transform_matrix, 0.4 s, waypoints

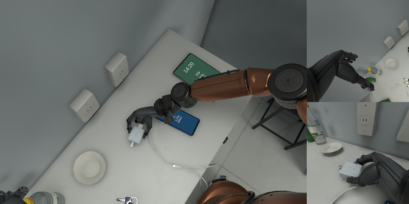R 606 -48 28, -15 73 -66, 98 19 -2, 38, tips 12 11 105, 20 61 105, 5 62 105, -9 34 51. L 543 200 496, 0 0 -100, -100 0 0, 81, tips 13 10 103, 18 -89 104, 3 -89 105, -11 -90 102. Camera 441 96 865, 20 -30 -93, -81 -59 1
right matrix: -0.105 0.982 -0.155 0.606 0.654 0.185 0.734 -0.048 0.750 -0.024 -0.662 0.028; gripper: 0.038; thumb: 0.012 0.011 0.105; index: 0.020 0.061 0.105; middle: 0.005 0.062 0.105; ring: -0.009 0.034 0.051
left matrix: -0.001 -1.000 0.000 0.543 -1.000 0.001 0.000 0.200 0.000 0.000 -1.000 0.496; gripper: 0.081; thumb: 0.013 0.010 0.103; index: 0.018 -0.089 0.104; middle: 0.003 -0.089 0.105; ring: -0.011 -0.090 0.102

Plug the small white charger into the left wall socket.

right matrix: 0.105 0.986 -0.129 0.613 0.559 0.049 0.828 -0.049 0.823 -0.159 -0.546 0.053; gripper: 0.024; thumb: 0.017 0.050 0.091; index: 0.017 0.039 0.099; middle: 0.005 0.041 0.098; ring: -0.009 0.035 0.049
left matrix: 0.000 -1.000 0.000 0.542 -1.000 0.000 0.000 0.200 0.000 0.000 -1.000 0.496
